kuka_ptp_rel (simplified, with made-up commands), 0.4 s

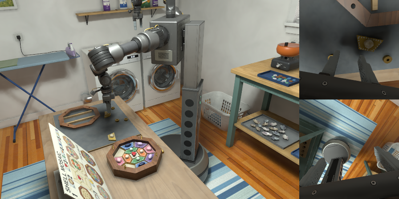R joints 146 43 -126 110 -83 37 146, 454 -358 456, 0 0 -100, 0 -100 0, 110. L joints 87 72 -119 124 -63 -18 -15, 329 441 81, 0 1 -100, 46 -89 -1, 42. Torso joints 786. Base. Camera -385 1465 763, 34 -82 -46, -93 -37 -5

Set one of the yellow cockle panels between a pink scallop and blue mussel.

R: PTP_REL {A1 -0.03, A2 -0.08, A3 0.00, A4 -0.08, A5 0.01, A6 0.02, A7 -0.02}
L: PTP_REL {A1 -0.86, A2 -7.21, A3 0.80, A4 -4.30, A5 1.00, A6 1.12, A7 4.76}
